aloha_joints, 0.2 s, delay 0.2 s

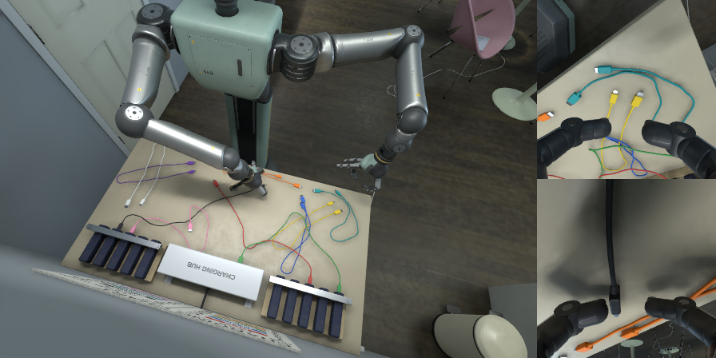R joints 83 -8 -113 90 -49 8 -37, 310 191 11, -30 28 -91, -71 -70 2, 29, tips 0 -24 129, 23 101 131, 0 23 130, -23 103 129. L joints 79 121 -90 118 -68 9 -41, 259 566 136, 20 -15 -97, 62 78 1, 24, tips 0 22 129, 23 -102 129, 0 -20 130, -23 -101 131. Torso joints 769. Base. Camera 768 305 966, -46 -8 -89, -26 96 5
[1.384, 2.108, -1.570, 2.057, -1.188, 0.163, -0.707, 0.19, 0.000, 0.022, 0.129, 0.023, -0.102, 0.129, 0.000, -0.020, 0.130, -0.023, -0.101, 0.131, 1.441, -0.132, -1.979, 1.567, -0.847, 0.142, -0.642, 0.23, 0.000, -0.024, 0.129, 0.023, 0.101, 0.131, 0.000, 0.023, 0.130, -0.023, 0.103, 0.129, 0.769, 0.000, 0.000, 0.000]

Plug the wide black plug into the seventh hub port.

[1.383, 2.108, -1.570, 2.057, -1.188, 0.163, -0.707, 0.19, 0.000, 0.022, 0.129, 0.023, -0.102, 0.129, 0.000, -0.020, 0.130, -0.023, -0.103, 0.129, 1.457, -0.163, -1.957, 1.497, -0.861, 0.191, -0.648, 0.23, 0.000, -0.024, 0.129, 0.023, 0.104, 0.128, 0.000, 0.022, 0.130, -0.023, 0.102, 0.129, 0.769, 0.000, 0.000, 0.000]
